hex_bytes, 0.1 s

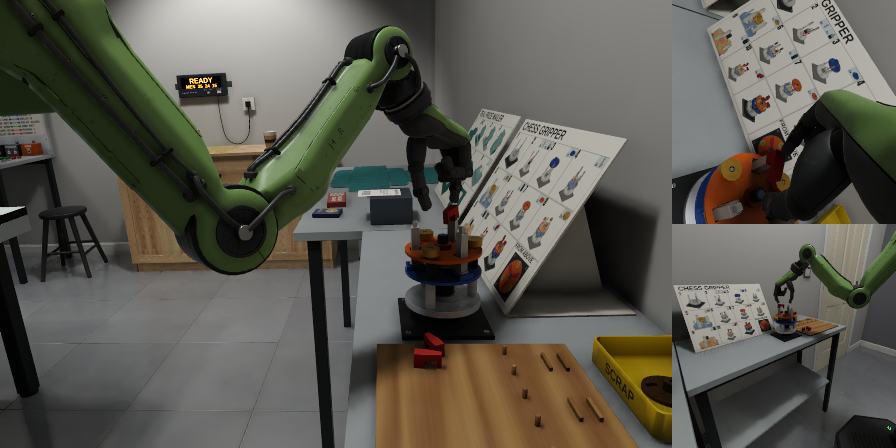R 145 162 682, 8 99 -11, 81 0 59, 28, tips 15 16 124, 15 76 125, 6 43 74, -10 40 66. Base. Camera 352, -1 27 96, 100 5 0

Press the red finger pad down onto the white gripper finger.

80982480C7FD8017E5B40800800800800800800800800800800800800800800800
